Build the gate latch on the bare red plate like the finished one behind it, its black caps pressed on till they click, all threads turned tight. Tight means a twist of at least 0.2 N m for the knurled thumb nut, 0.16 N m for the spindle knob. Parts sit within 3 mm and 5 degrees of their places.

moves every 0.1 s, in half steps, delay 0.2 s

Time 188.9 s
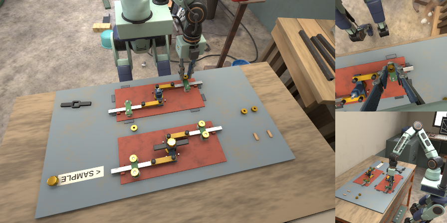C558 R523636381501600499600499507023e459507395

R500504498500624500500
R500504498500624500500
R500504498500622502500
R500504498500622502500
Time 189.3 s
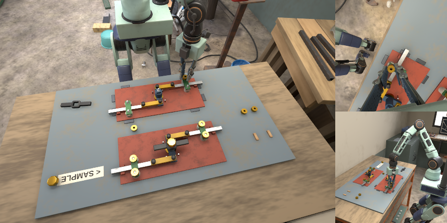C558 R523636381501600500568499426023e467501402

R500504498500622500500
R500504498500624500500
R500504498500622502500
R500504498500622502500
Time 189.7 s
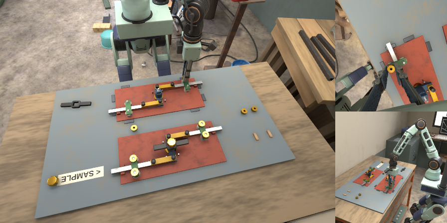C558 R523636381501600500484500401023e475498409

R498504498500622500500e525494519
R498504500500622500500
R498504500500622500500
R498504500500624500500
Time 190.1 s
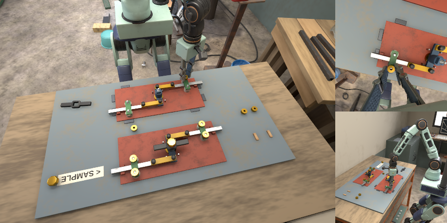C558 R523636381501600500413501450023e481496413

R498504500500624502500
R500504500500622502500
R500504500500622500500
R500504500500622500500
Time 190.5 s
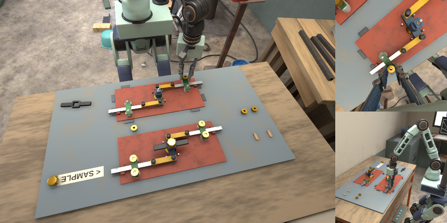C558 R523636381501600500407501537023e487495418

R500502500500622502500
R500502500500622502500e521500515
R500502500500622500500
R500502500500620500500
